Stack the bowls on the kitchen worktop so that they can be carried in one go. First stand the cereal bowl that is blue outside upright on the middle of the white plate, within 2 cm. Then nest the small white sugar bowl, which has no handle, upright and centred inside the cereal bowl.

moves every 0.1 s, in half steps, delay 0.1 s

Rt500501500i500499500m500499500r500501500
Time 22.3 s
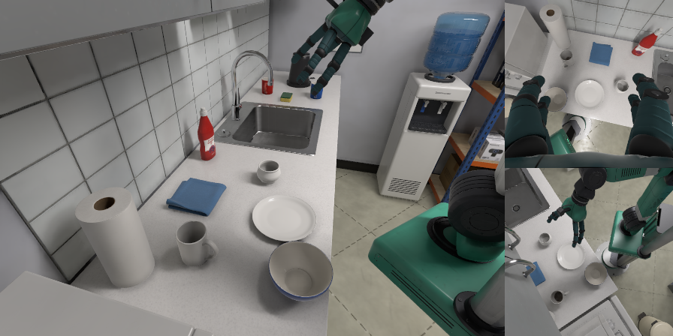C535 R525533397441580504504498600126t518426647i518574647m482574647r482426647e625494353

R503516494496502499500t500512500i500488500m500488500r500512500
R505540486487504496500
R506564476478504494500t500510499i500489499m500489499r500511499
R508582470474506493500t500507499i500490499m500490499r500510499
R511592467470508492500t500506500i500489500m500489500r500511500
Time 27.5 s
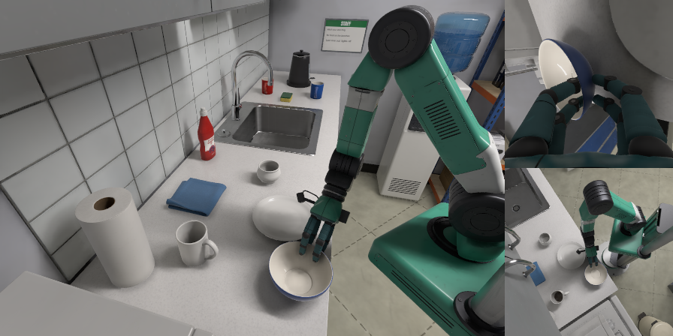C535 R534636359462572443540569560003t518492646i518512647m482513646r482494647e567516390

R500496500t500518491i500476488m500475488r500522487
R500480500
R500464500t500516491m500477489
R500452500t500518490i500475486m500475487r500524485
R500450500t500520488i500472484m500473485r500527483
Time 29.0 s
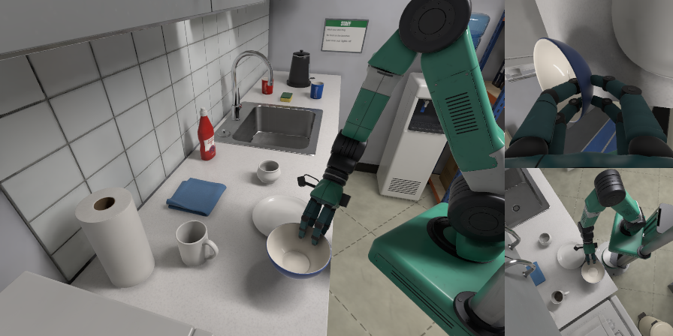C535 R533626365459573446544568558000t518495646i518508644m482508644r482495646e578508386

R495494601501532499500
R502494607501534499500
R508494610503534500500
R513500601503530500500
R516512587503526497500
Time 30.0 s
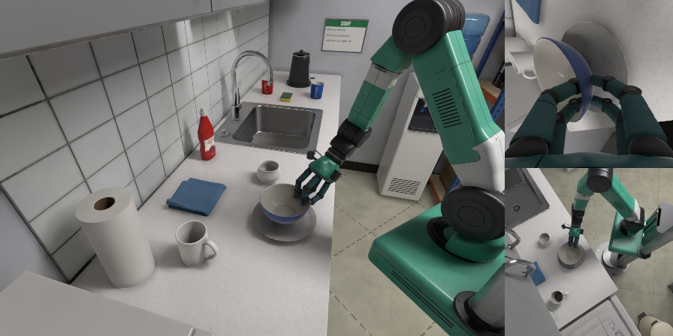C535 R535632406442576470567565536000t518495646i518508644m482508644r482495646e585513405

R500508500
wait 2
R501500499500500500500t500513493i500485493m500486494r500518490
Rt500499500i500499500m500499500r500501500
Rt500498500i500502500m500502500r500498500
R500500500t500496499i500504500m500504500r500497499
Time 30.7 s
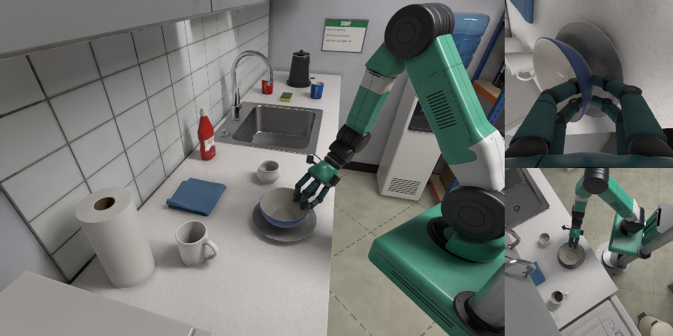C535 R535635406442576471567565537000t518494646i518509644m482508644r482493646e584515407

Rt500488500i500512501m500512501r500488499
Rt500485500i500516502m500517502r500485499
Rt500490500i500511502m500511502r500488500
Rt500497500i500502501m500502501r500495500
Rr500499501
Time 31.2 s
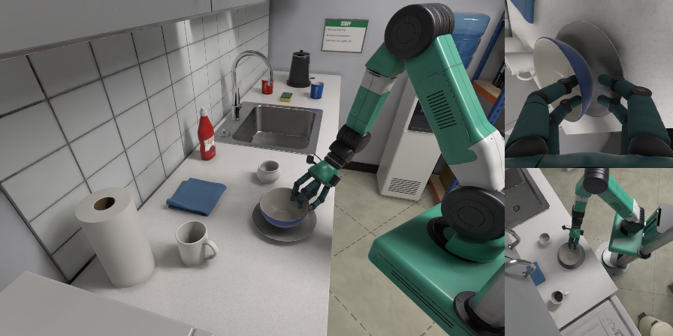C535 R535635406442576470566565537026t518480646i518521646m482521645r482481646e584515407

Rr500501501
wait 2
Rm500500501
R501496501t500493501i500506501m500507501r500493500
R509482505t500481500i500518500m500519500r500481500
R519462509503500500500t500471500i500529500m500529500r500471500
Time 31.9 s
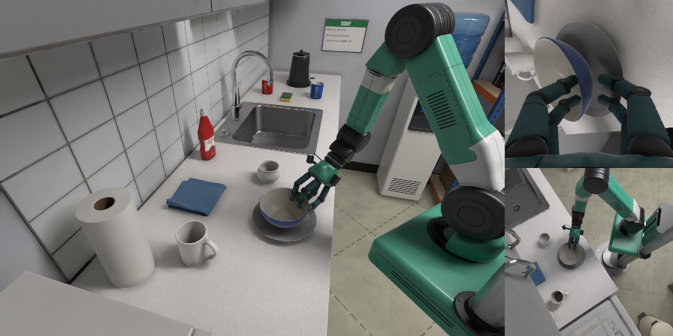C535 R535635406442576470566565537032t518476647i518524647m482524647r482476647e584515407

R529444513511496502500t500473500i500528500m500528500r500472500
R532432515520490505500
R528434520529484504500
R517440526533482505500r500497499
R498452536534480504500
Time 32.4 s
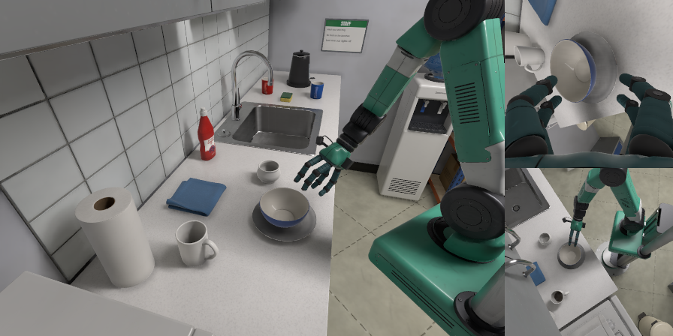C535 R541621410442578477562561549092t518445647i518554647m482554647r482446647e595505396

R480462546534480504500
R460474559534478504500
R451482566533480503500
R447486571534480501500
R448486569536480502500
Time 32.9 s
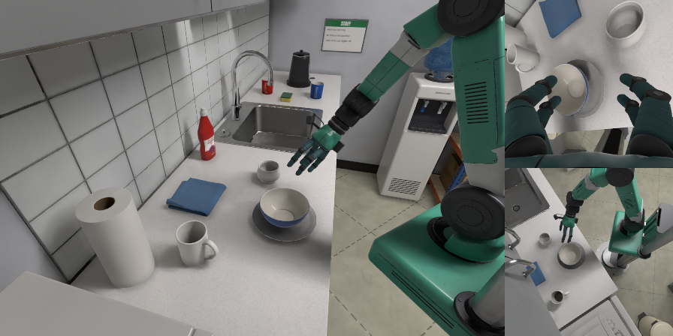C535 R534612425442581492547542578093t518445647i518554647m482555647r482445646e597502390

R450486570534478504500
R453488573533480503500
R453492576533480503500
R457498572534480501500
R469512553533480503500
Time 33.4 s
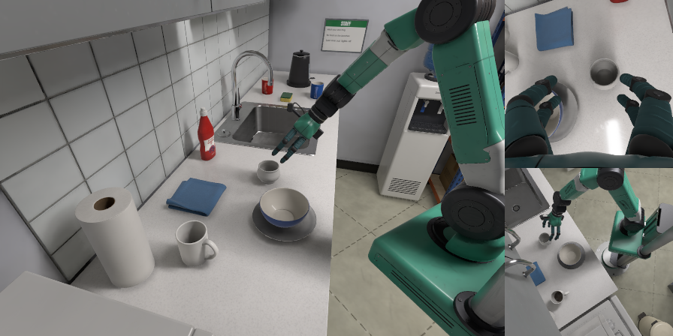C535 R521609444441581505530516594093t518445647i518554647m482555647r482445646e591506396

R482522532528482501500
R492518512518488501500
R497508503
R501502499
hold
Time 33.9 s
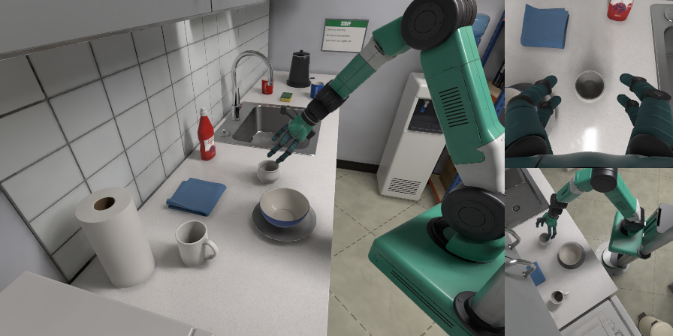C535 R518613450440579512519500598093t518445647i518554647m482555647r482445646e587510400

hold
R489524503
R475548507
R465566509
R465568509
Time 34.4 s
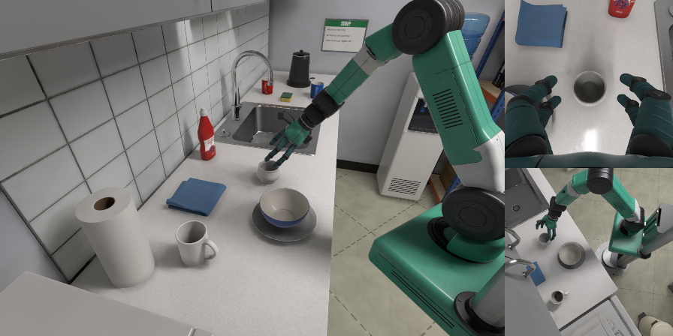C535 R515619451440579512520500598093t518445647i518554647m482555647r482445646e584512403

R471560506
R476546505
R486526504
hold
hold
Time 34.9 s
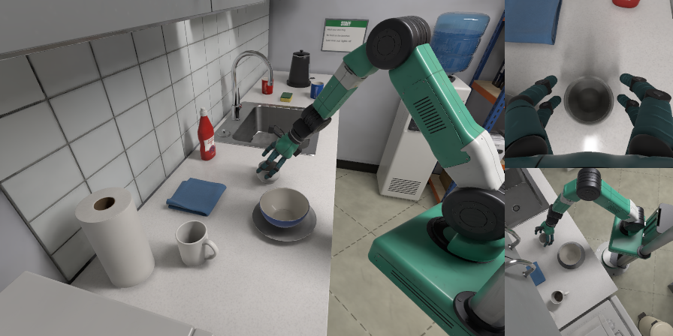C535 R509631453440579512520500598093t518445647i518554647m482555647r482445646e576521409

hold
Rt500514499i500489499m500489499r500512500
hold
Ri500488500m500489500r500512500
Ri500494500r500505500
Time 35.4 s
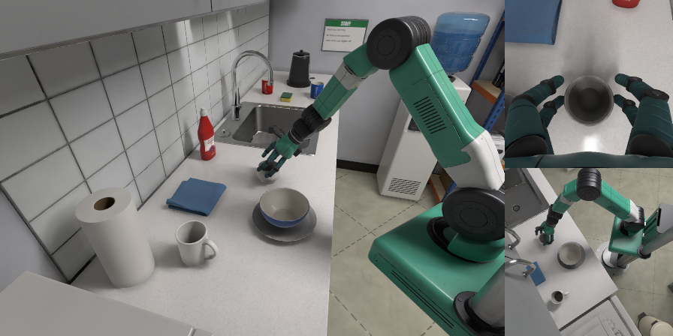C535 R509631453440579512520500598072t518457646i518545646m482546646r482454646e576521409

Rt500502500i500495500m500499500r500499500
Rt500503500i500496500
Rt500495501i500495500m500494500r500506500
Rt500502500i500485498m500483499r500518499
Rt500512498i500474494m500470495r500531495
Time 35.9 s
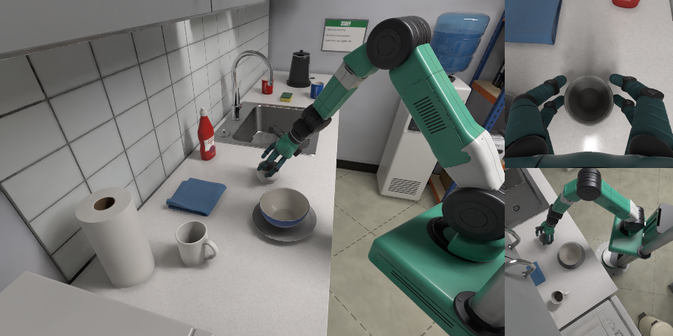C535 R509631453440579512520500598064t518458647i518538646m482545646r482454647e576521409

Rt500520497i500470492m500463492r500537492
Rt500513498i500482495m500466493r500535493
Rt500492502i500521505m500493500r500507500
Ri500528507m500492500r500508500
Rm500491500r500510500
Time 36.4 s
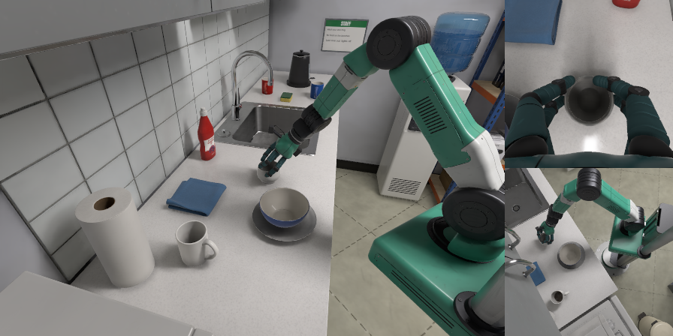C535 R509631453440579512520500598037t518469646i518521644m482544647r482455647e576521409

Rm500489500r500512500
Rm500488499r500513499
R500492500m500486499r500515499
R500474500m500485499r500516499
R500456500m500484499r500517499
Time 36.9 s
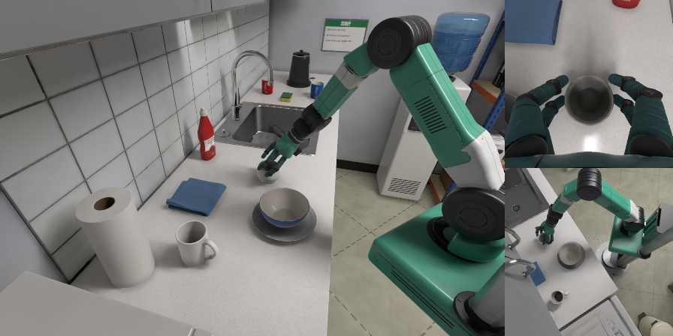C535 R509630453440579512520500598060t518462647i518538647m482544647r482456647e576521409

R500446500m500483498r500518498
R500458500m500481498r500519498
R500480500m500480498r500520498
Rm500479498r500521497
R500498500m500478497r500522497
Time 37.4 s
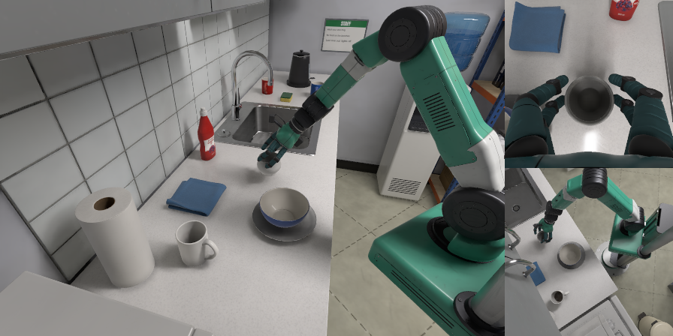C535 R509621453440579512520500598060t518462647i518538647m482544647r482456647e579516405

Rm500477497r500523497
R501494499m500476497r500524496
R502478491500496500500m500475496r500525496
R503458479500494500500m500474496r500526495
R504442463500490500500m500472495r500527495
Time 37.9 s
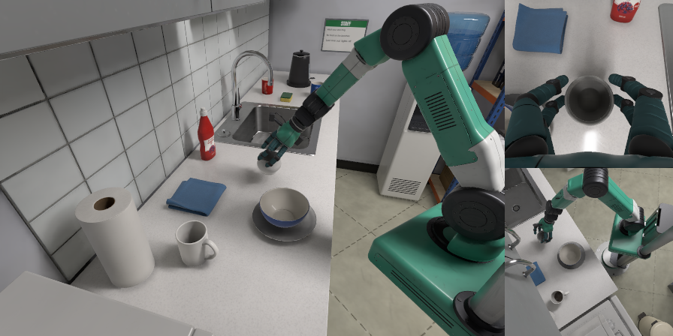C535 R509618451439579511518500598060t518462647i518538647m482544647r482456647e580515404

R504438445500486500500m500471495r500528495
R505444423500480500500m500470495r500529495
R507456406500476500500m500469494r500530494
R509474395500474500500m500468494
R513490388499472499500m500467493r500532493
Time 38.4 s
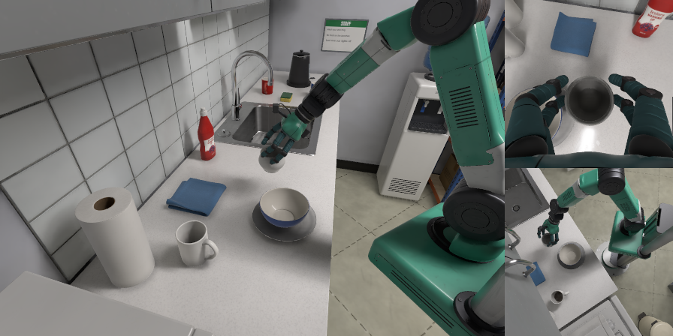C535 R510605436438579503505500600060t518462647i518538647m482544647r482457647e587506392

R519498387499470499500m500466493
R523504388499470499500m500465492r500533492
R528520398500472500500r500534492
R527540411500474500500m500464491r500535491
R521564438499482499500m500463491r500536491
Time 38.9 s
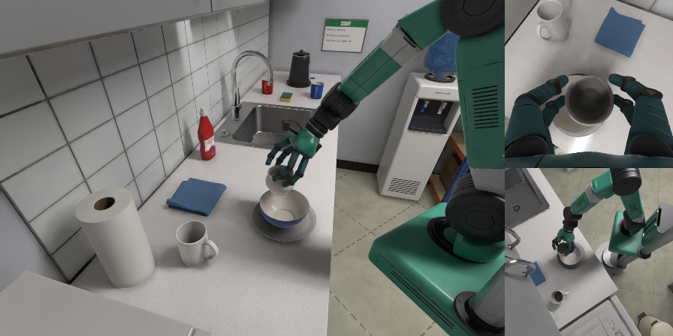C535 R516607404440579487478499597060t518462647i518538647m482544647r482457647e591501381

R514576467499490499500m500462490r500537490
R506574487m500461490r500538490
R503562497m500460489r500539490
R501546499
R501532501m500459489r500540489
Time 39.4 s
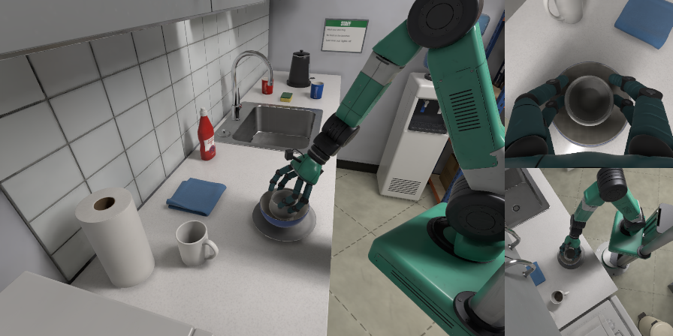C535 R518624398441579482471500596060t518462647i518538647m482543647r482457647e582506387

R500516500m500458489
Rr500541489
Rm500457488r500542489
Rr500542488
Rr500543488
Rt500487500i500514500m500468494r500531494
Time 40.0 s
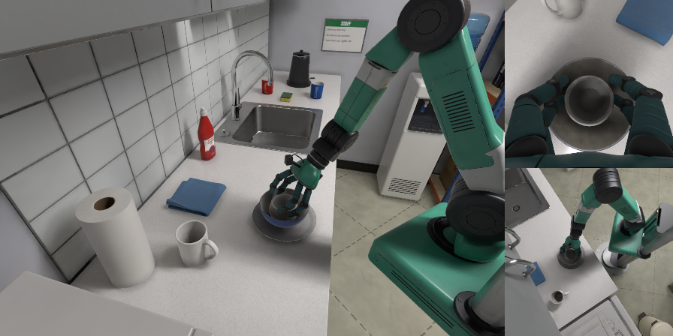C535 R518627398441579482471500596060t518462647i518538647m482543647r482457647e579508389

Rt500481500i500520500m500476498r500524498
Rm500478499r500521499
Rm500480499r500519499
Rm500482500r500516500
Rm500485500r500514500
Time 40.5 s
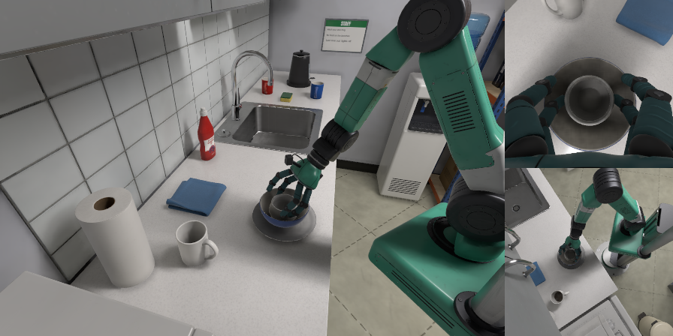C535 R518627398441579482471500596098t518443647i518557647m482544648r482456648e579508389

Rm500487501r500511501
Rm500490501r500509501
Rm500492500r500506500
Rm500495500r500504500
Rm500497500r500501500
Rm500500499r500499500
Rm500502500r500497500
R500502500m500504500r500495500
Rm500505500r500493499
Rm500508499r500492499
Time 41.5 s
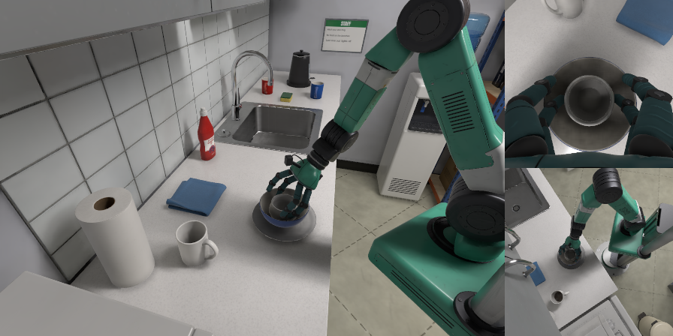C535 R518627398442579482471500596098t518443647i518557647m482547648r482452648e579509389

Rm500508499r500493499
Rm500506499r500495499
hold
hold
hold
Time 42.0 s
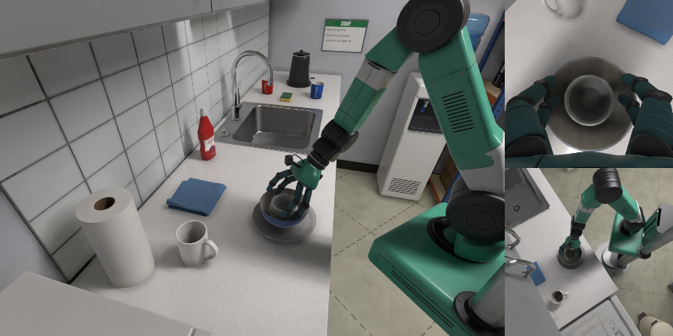C535 R518627398441579482471500596098t518443647i518557647m482557647r482443647e579509389

hold
R500484500
R500466500
R500448500499498501500
R504436501499496501500
R522428509499496501500
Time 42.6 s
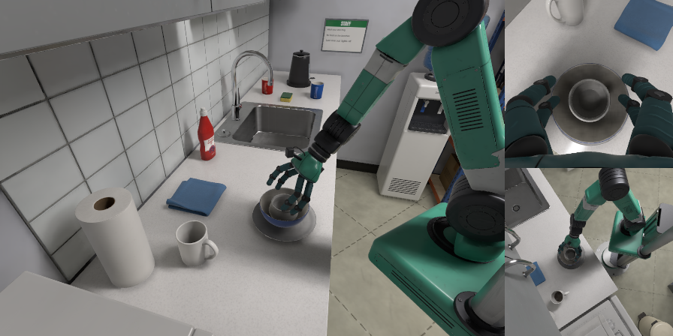C535 R518619398441579482470500596098t518443647i518557647m482557647r482443647e583505386

R540424515
R556432518
R562442518500502500500
R556454516
R546464512500502503500
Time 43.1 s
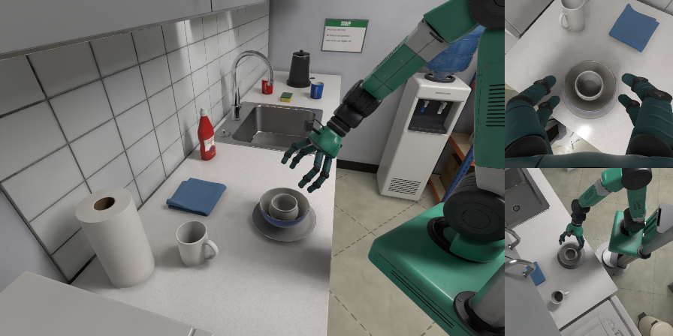C535 R528603401441578481470500595098t518443647i518557647m482557647r482443647e600498377

R526480507
R509494502
hold
hold
hold
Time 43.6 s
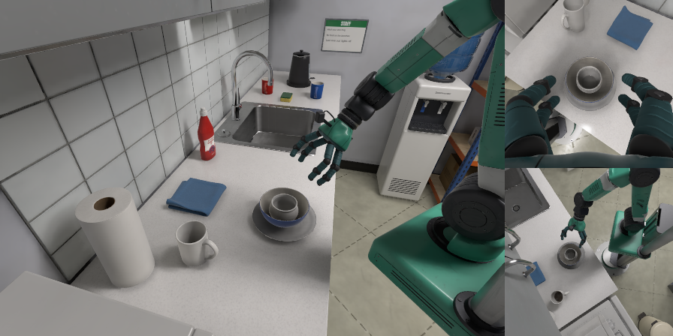C535 R535598403439577482471500596098t518443647i518557647m482557647r482443647e606496373

hold
hold
hold
hold
hold
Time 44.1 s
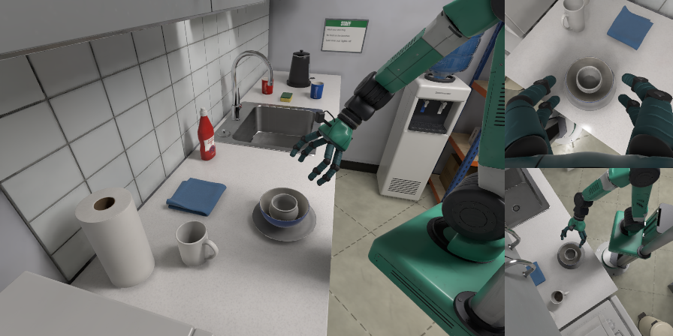C535 R535598403439577482471500596098t518443647i518557647m482557647r482443647e606496373

hold
hold
hold
hold
hold
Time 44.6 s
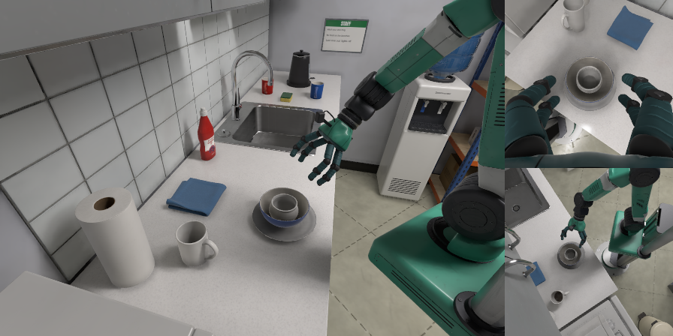C535 R535598403439577482471500596098t518443647i518557647m482557647r482443647e606496373

done
